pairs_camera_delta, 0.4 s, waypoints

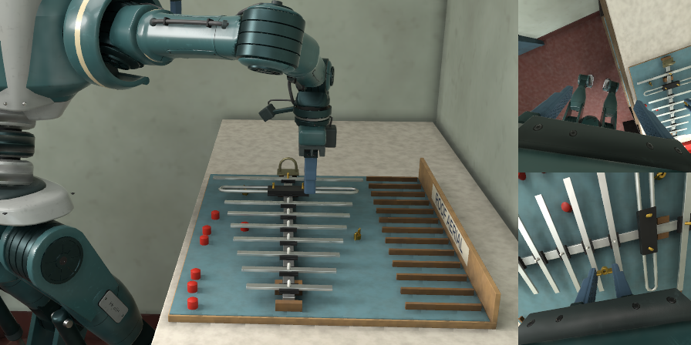R 96 21 1318, -1 94 34, 5 -34 94, 27. L -227 -315 1519, 0 94 34, 82 20 -54, 110. Base. Camera 564, 0 -94 -34

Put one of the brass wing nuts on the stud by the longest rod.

R: position x=-13 y=-22 z=+59 rotation rx=+0.5 ry=-31.8 rz=-11.8 grip=-27 | L: position x=+0 y=+0 z=+0
